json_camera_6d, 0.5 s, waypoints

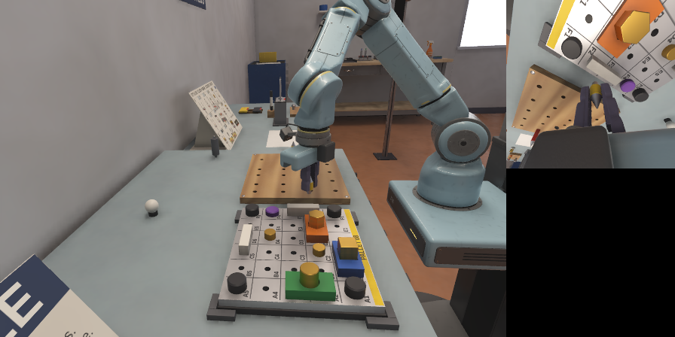R 124 28 652, 4 92 39, -73 30 -61, 14. Base. Camera 359, -5 -92 -38
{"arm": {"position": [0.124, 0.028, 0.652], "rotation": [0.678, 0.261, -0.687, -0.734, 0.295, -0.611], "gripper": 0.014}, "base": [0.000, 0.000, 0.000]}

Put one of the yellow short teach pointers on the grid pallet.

{"arm": {"position": [0.170, 0.077, 0.608], "rotation": [0.804, 0.203, -0.559, -0.594, 0.334, -0.732], "gripper": 0.000}, "base": [0.000, 0.000, 0.000]}
